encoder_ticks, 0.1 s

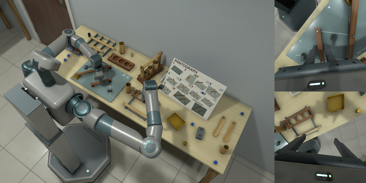R joints 99 87 -82 129 -79 103 -106, 389 -463 204, 0 0 -100, -50 -87 0, 128. L joints 78 21 -89 125 79 -94 70, 432 29 42, 0 0 -100, 54 84 0, 36. Torso joints 635. Base. Camera -244 -871 1534, 44 34 -83, 62 -78 0
3177,3033,1113,3516,1152,3215,837,128,2937,2290,1037,3469,2943,980,2849,36,635,0,0,2048

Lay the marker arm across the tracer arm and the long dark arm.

3177,3033,1113,3516,1152,3215,838,128,2942,2299,1046,3474,2953,980,2856,36,635,0,0,2048
